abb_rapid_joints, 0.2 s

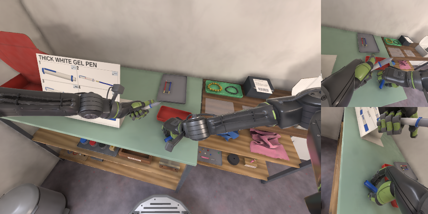R joints 84 35 -115 121 31 -53 72, 401 -47 16, 2 -3 -100, 79 61 0, 27, tips 15 25 125, 24 67 125, 7 67 126, -10 40 65, -21 39 59. L joints 101 50 -123 121 64 -17 99, 410 40 133, -29 -72 -63, -96 17 24, 0, tips 54 -100 78, 23 -46 56, 5 -44 53, -12 -42 46, -29 -45 52. Torso joints 405. Base. Head 0 49. Camera 101 0 571, 66 0 -76, 0 -100 0
T_ROB_R: MoveAbsJ [83.5,35.4,-114.8,121.0,31.2,-52.7,71.6], vmax, fine, tool0;
T_ROB_R: g_MoveTo 27.2;
T_ROB_R: Set_thumb [14.8,25.0,125.0];
T_ROB_R: Set_index [23.9,67.0,125.5];
T_ROB_R: Set_middle [6.6,67.3,125.7];
T_ROB_R: Set_ring [-9.9,40.4,65.0];
T_ROB_R: Set_little [-21.4,38.8,59.1];
T_ROB_L: MoveAbsJ [101.4,49.8,-123.1,121.0,64.0,-17.1,99.1], vmax, fine, tool0;
T_ROB_L: g_MoveTo 0.0;
T_ROB_L: Set_thumb [54.0,-99.8,77.8];
T_ROB_L: Set_index [23.1,-45.7,56.0];
T_ROB_L: Set_middle [5.2,-44.0,52.7];
T_ROB_L: Set_ring [-12.2,-41.7,46.3];
T_ROB_L: Set_little [-29.0,-44.8,51.9];
Set_torso [404.9];
Set_base [0.0,0.0,0.0];
Set_head [-0.1,48.9];

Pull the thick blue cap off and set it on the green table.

T_ROB_R: MoveAbsJ [89.1,33.8,-119.6,121.6,32.0,-50.6,75.7], vmax, fine, tool0;
T_ROB_R: g_MoveTo 24.3;
T_ROB_R: Set_thumb [15.0,26.3,124.8];
T_ROB_R: Set_index [24.0,66.8,125.1];
T_ROB_R: Set_middle [6.2,66.3,125.9];
T_ROB_R: Set_ring [-10.0,40.5,65.1];
T_ROB_R: Set_little [-21.1,39.2,59.2];
T_ROB_L: MoveAbsJ [102.8,48.5,-126.0,119.4,70.6,-12.7,93.2], vmax, fine, tool0;
T_ROB_L: Set_thumb [54.6,-99.8,77.9];
T_ROB_L: Set_index [23.5,-47.5,55.1];
T_ROB_L: Set_middle [5.2,-46.0,52.1];
T_ROB_L: Set_ring [-12.3,-42.9,45.4];
T_ROB_L: Set_little [-29.1,-45.1,51.6];
Set_torso [403.4];
